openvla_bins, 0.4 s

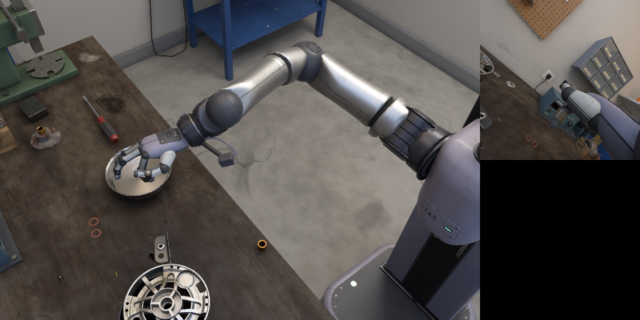R -179 37 848, -43 75 50, -82 -10 -56, 0, tips 46 77 57, 17 30 93, 3 90 105, -11 90 102. Camera 1723, -2 -63 -77

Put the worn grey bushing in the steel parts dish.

115 107 193 139 174 136 0 128 128 128 128 128 128 128 128 128 128 128 128
